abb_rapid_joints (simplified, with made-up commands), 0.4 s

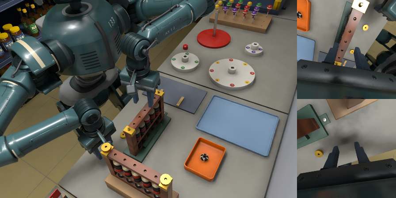R joints 78 63 -87 139 -100 88 -106, 300 -209 50, 1 1 -100, 2 -100 -1, 42. L joints 109 9 -91 103 108 -88 22, 346 -42 186, 1 0 -100, -95 -31 -1, 42. Torso joints 376. Base. Camera 743 -386 744, -51 47 -72, 74 67 -8
T_ROB_R: MoveAbsJ [77.9,63.2,-87.5,138.7,-100.1,87.9,-105.5], v10, fine, tool0;
T_ROB_R: g_MoveTo 41.8;
T_ROB_L: MoveAbsJ [108.5,9.4,-90.8,103.2,107.9,-87.9,21.7], v10, fine, tool0;
T_ROB_L: g_MoveTo 42.3;
Set_torso [375.8];
Set_base [0.0,0.0,0.0];

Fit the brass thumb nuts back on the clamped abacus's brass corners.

T_ROB_R: MoveAbsJ [77.8,63.2,-87.5,138.7,-100.2,87.8,-105.5], v10, fine, tool0;
T_ROB_L: MoveAbsJ [111.4,14.5,-90.4,113.0,111.0,-86.7,42.5], v150, fine, tool0;
